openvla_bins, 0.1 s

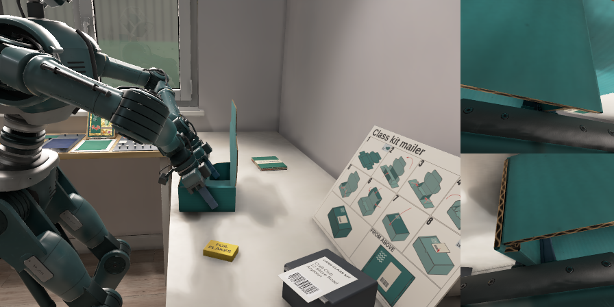R -49 141 962, 53 80 27, -6 -28 96, 9. L -51 73 1192, 60 76 26, -8 -27 96, 2. Base. Camera 441, 2 -96 -29

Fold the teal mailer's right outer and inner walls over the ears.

128 128 128 128 128 128 10 128 128 128 128 128 128 0 128 128 128
